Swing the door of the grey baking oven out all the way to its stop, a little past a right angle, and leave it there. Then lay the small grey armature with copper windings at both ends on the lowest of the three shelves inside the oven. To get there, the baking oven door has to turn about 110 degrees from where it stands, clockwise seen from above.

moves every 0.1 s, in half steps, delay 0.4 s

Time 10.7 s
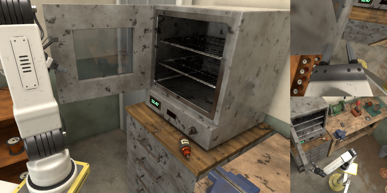C527 R413574460547562562580500440039

R483498554504484498500
R492498532504490498500
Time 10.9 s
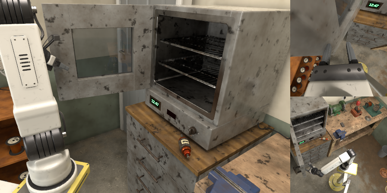C527 R410574469542561568585500448039

R496500516
R498500508500498500500
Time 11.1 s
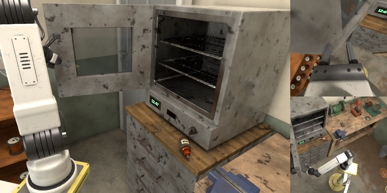C527 R408574476537560571589500454039

R498500508500500500503
hold
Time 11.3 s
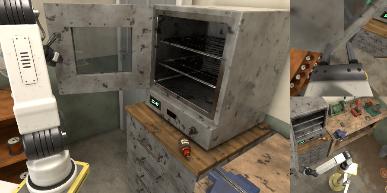C527 R405574484531558575592500461039

R498500508
hold
